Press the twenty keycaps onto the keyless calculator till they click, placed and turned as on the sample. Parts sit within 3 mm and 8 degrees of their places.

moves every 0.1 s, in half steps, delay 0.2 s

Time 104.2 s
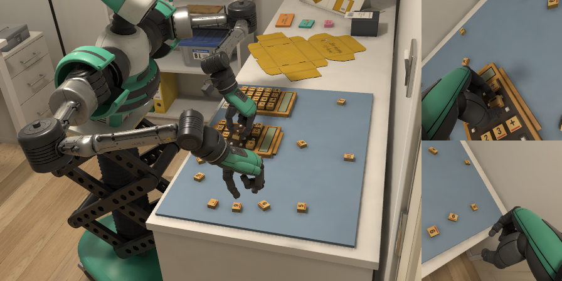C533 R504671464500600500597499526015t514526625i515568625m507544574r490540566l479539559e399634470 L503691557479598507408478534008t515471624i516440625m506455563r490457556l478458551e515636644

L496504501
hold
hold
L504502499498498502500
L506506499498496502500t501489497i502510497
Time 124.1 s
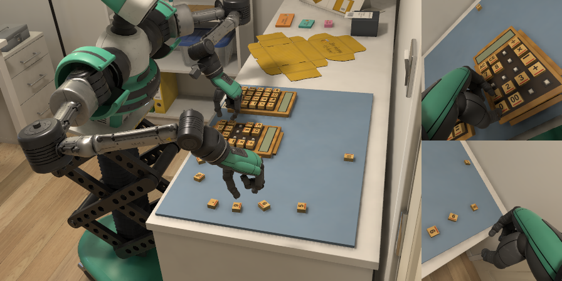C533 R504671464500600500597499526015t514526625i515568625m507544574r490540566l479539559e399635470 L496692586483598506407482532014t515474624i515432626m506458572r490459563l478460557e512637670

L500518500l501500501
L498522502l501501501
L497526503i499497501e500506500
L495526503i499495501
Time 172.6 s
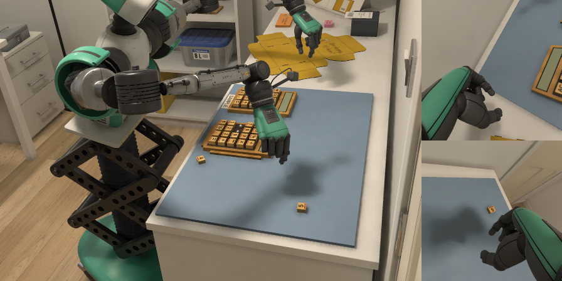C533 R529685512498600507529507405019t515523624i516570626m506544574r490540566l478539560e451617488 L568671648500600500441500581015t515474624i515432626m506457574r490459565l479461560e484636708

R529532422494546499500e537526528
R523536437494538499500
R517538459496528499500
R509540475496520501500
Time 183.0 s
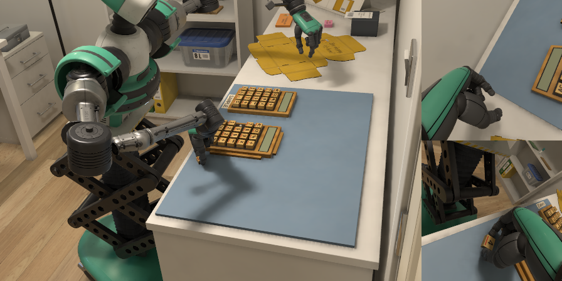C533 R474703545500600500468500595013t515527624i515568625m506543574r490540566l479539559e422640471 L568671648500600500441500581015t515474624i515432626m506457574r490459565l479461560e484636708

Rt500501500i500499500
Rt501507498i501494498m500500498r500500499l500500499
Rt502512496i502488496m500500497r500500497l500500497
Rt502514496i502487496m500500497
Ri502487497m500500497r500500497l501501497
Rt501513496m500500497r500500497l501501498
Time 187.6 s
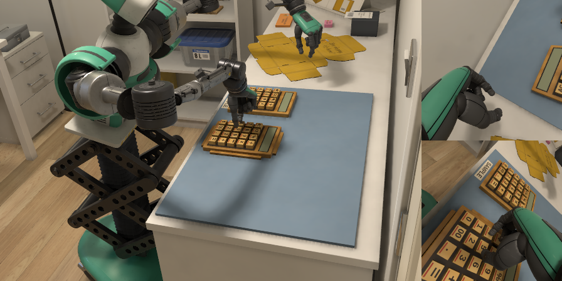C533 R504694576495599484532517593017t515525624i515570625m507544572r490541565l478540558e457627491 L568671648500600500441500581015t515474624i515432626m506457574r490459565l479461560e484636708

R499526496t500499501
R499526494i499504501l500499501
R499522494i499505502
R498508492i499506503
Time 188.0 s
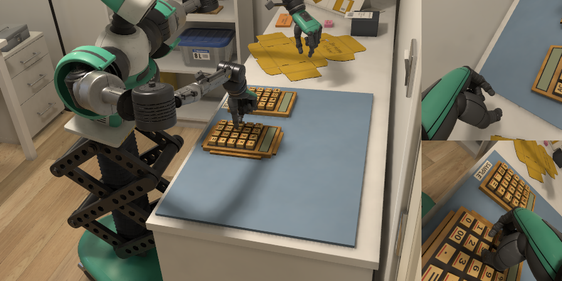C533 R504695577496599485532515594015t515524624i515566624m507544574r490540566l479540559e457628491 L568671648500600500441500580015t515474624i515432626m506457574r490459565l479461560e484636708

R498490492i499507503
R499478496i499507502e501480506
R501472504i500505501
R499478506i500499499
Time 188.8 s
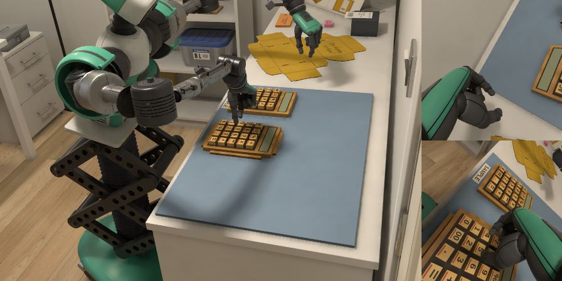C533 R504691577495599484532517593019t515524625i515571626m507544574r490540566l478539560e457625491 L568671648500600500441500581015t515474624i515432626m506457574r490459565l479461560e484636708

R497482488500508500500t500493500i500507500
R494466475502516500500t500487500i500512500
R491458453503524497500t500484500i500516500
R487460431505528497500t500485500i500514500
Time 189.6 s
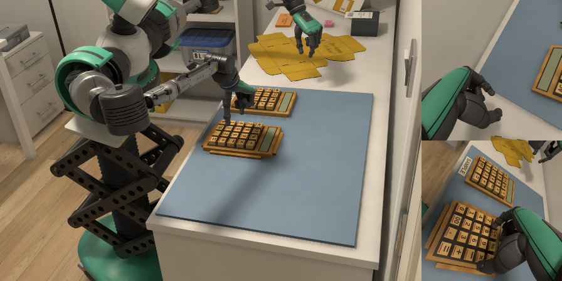C533 R502680560494599489555512583048t514504625i515590626m507544574r490540566l478539560e443623481 L568671648499600500441500581015t515474624i515432626m506457574r490459565l479461560e484636708

R476468374505546495500
R474472377505544495500
R476474384505542495500
R481476396503540495500
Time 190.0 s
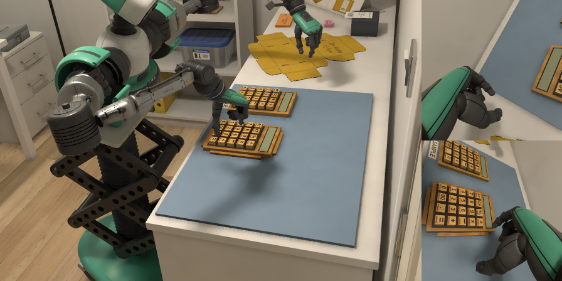C533 R497673535496600496580506560050t514502625i515590626m507544574r490540566l478539560e417626471 L568671648499600500441500581015t515474624i515432626m506457574r490459565l479461560e484636708

R484478411501536496500
R486480429499530496500
R491480451500524498500
R493484471500516498500
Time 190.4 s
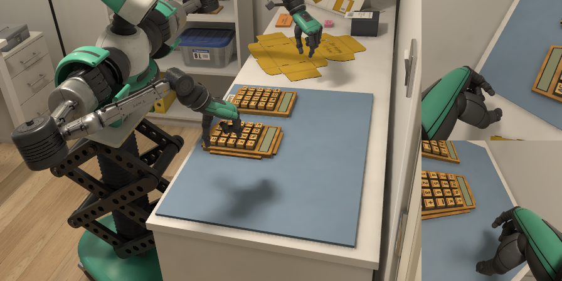C533 R493669515499600500593501536050t514502625i515590626m507544574r490540566l478539560e397633470 L568671648500600500441500581015t515474624i515432626m506457574r490459565l479461560e484636708

R497490486500508498500
hold
hold
hold
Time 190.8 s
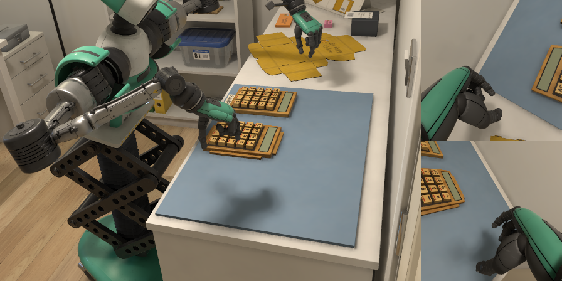C533 R492666510501600500596499527050t514502625i515590626m507544574r490540566l478539560e391635471 L568671648500600500441500581015t515474624i515432626m506457574r490459565l479461560e484636708

hold
hold
hold
hold
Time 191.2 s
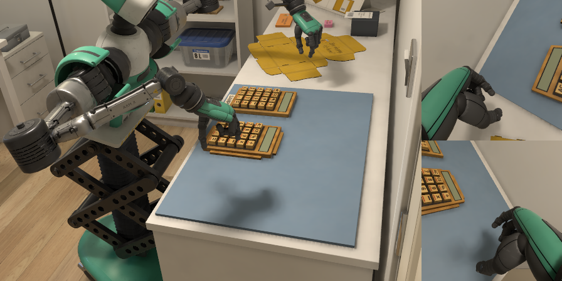C533 R492666510501600500596499527050t514502625i515590626m507544574r490540566l478539560e392635471 L568671648500600500441500581015t515474624i515432626m506457574r490459565l479461560e484636708

hold
hold
hold
hold
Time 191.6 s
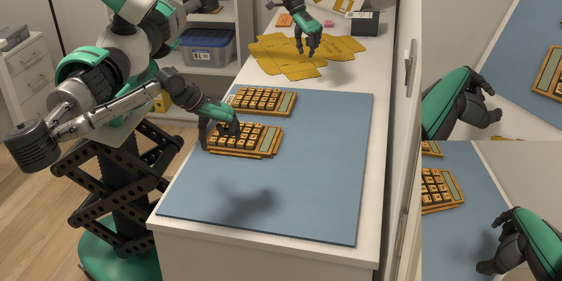C533 R492666510501600500596500527050t514502625i515590626m507544574r490540566l478539560e392635471 L568671648500600500441500581015t515474624i515432626m506457574r490459565l479461560e484636708

done
